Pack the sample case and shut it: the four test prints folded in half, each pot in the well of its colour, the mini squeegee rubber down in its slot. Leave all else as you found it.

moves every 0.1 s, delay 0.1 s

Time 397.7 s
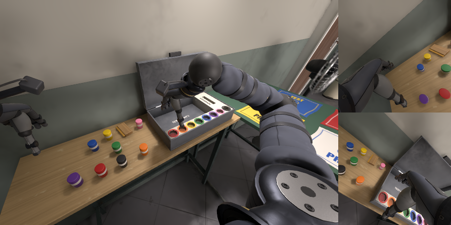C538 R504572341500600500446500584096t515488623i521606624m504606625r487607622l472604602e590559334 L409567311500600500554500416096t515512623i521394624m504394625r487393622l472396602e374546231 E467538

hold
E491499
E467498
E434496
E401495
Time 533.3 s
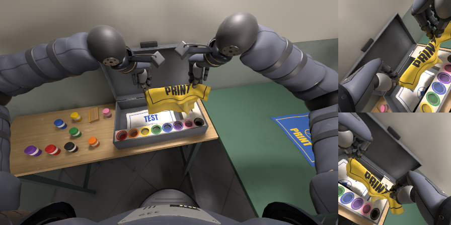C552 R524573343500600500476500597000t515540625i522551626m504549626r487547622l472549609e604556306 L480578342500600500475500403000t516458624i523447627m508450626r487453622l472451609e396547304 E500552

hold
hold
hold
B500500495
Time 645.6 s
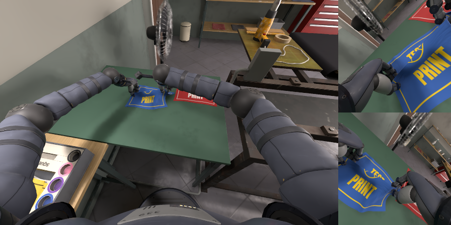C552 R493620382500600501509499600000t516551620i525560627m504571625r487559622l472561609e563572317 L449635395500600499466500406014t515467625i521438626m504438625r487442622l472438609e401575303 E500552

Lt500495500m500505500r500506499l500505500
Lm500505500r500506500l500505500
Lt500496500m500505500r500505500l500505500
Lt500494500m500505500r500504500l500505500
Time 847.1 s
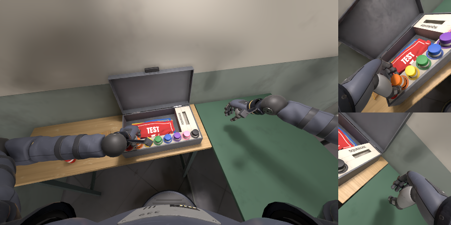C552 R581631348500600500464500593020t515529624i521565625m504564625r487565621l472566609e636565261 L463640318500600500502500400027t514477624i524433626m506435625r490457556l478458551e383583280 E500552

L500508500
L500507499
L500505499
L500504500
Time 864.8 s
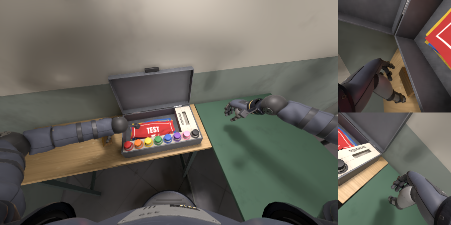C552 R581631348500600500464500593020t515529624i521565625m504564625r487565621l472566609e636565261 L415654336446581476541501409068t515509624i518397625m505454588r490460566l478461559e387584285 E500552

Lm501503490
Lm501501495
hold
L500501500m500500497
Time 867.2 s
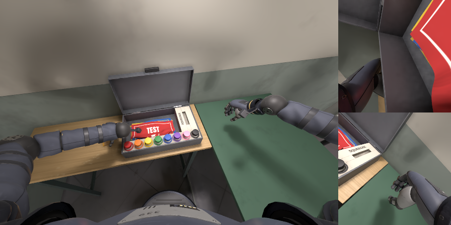C552 R581631348500600500464500593020t515529624i521565625m504564625r487565621l472566609e636565261 L414665337446581476542500409065t514509624i515402625m506457574r490460566l478461559e390589285 E500552

Lt502474503m500500497r500500497l501499497
Li501523502m500500497r500500497
Lm500500497r500500497l500500498
Lm500500497r500500497l500500498
hold
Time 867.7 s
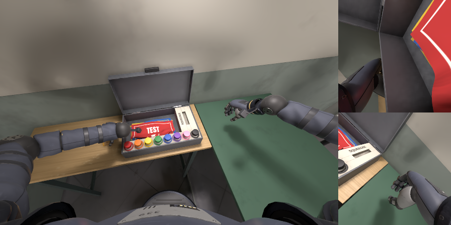C552 R581631348500600500464500593020t515529624i521565625m504564625r487565621l472566609e636565261 L414665337446581476541501409059t515504625i514403626m506456568r490460560l479460555e390589285 E500552

Lm500500497r500499497l500499498
L500498500
L500495500t500478502m500500497r500499497l500499498
L500490500e497493502
L500486500m500499498r499499498l500499498
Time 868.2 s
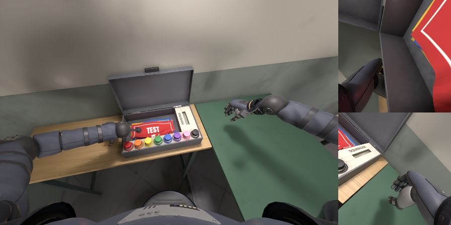C552 R581631348500600500464500593020t515529624i521565625m504564625r487565621l472566609e636565261 L415664336446581476541500409059t515504625i515403626m506456565r490459557l478459552e390588286 E500552

L500482500
L500479500
L501478500500500498500
L501478499501501496500
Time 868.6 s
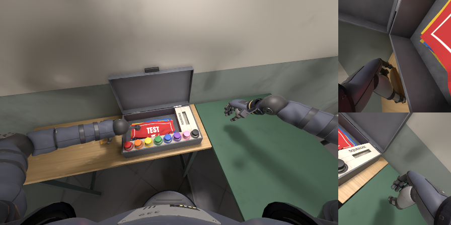C552 R581631348500600500464500593020t515529624i521565625m504564625r487565621l472566609e636565261 L415656337447581476541501409060t515504625i515403626m506455564r490458556l478458551e387584285 E500552

L501476499503501494500
L502476498503501492500
L502478498503501492500
L502481499503501493500
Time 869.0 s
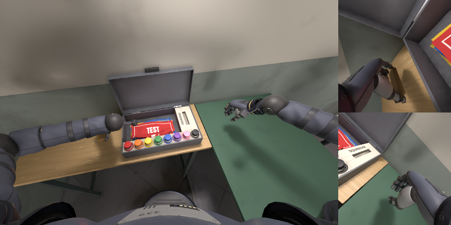C552 R581631348500600500464500593020t515529624i521565625m504564625r487565621l472566609e636565261 L416646336454587480540500408060t515504625i515403626m506455564r490458556l478458551e381579281 E500552

L502485499502501495500e492489495
L501489499502500496500
hold
L500499500
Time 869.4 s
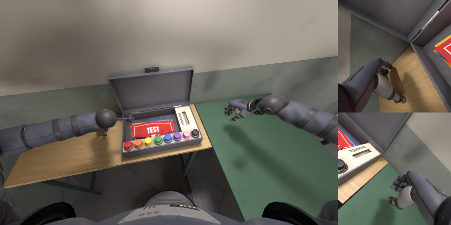C552 R581631348500600500464500593020t515529624i521565625m504564625r487565621l472566609e636565261 L417640336460590483539500408060t515504625i515403626m506455564r490458556l478458551e379576279 E500552

hold
hold
L505497500501501498500
L510494500502501495500
L516490500503501493500
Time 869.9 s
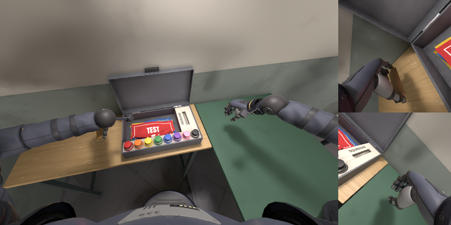C552 R581631348500600500464500593020t515529624i521565625m504564625r487565621l472566609e636565261 L417640336462591484539500408060t515504625i515403626m506455564r490458556l478458551e378575279 E500552

L521487500503501491500
L528484501504502488500
L533482502506502486500
L537485503506502486500
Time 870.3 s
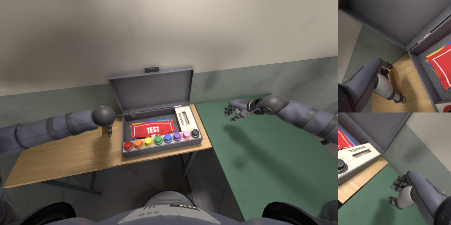C552 R581631348500600500464500593020t515529624i521565625m504564625r487565621l472566609e636565261 L429634336477597491537500407060t515504625i515403626m506455564r490458556l478458551e378575279 E500552

L539489504505502487500e509503511
L537493506504502487500
L534496507504502486500
L534498507504503485500
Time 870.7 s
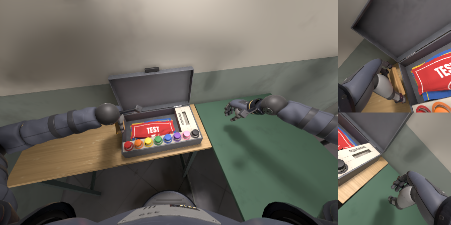C552 R581631348500600500464500593020t515529624i521565625m504564625r487565621l472566609e635565261 L446630339497600498534500406060t515504625i515403626m506455564r490458556l478458551e382578283 E500552

L535499507505503484500
L537500508505502484500
L540500509505502484500e512511508
L543500510505502484500e514513509
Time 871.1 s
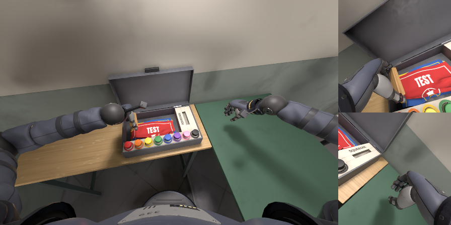C552 R581631348500600500464500593020t515529624i521565625m504564625r487565621l472566609e636565262 L460629342517598504531499405060t515504625i515403626m506455564r490458556l478458551e385581284 E500552

L543501510505502484500e516515508
L543502510504502484500
L543501510505502484500
L543502509505503484500
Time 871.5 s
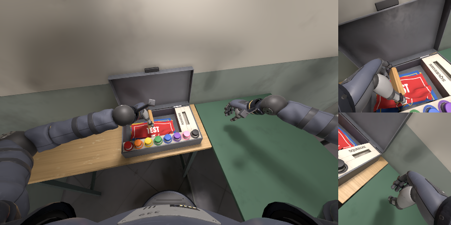C552 R581631348500600500464500593020t515529624i521565625m504564625r487565621l472566609e635565261 L480629347540591509527498404060t515504625i515403626m506455564r490458556l478458551e391588288 E500552

L542502509505503484500e519519504
L539502510505502484500e518518502
L535503509505502484500e518520498
L532504508505502484500e517520495
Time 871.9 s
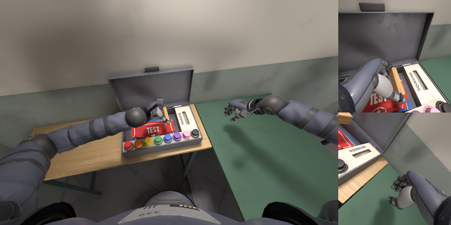C552 R581631348500600500464500593020t515529624i521565625m504564625r487565621l472566609e636565261 L499630351561578513523499403060t515504625i515403626m506455564r490458556l478458551e400596290 E500552

L531505508504501486500e519520496
L534508509503501490500e527519501
L536512511502500494500e533517504
L530515510501500496500
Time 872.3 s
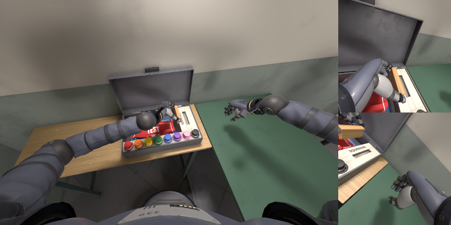C552 R581631348500600500464500593020t515529624i521565625m504564625r487565621l472566609e636565262 L514632355575564516520500402060t515504625i515403626m506455564r490458556l478458551e410604289 E500552

L521515507501500497500
L512511505501500497500
L506507503t502478502m500499499r500499500
L502504501
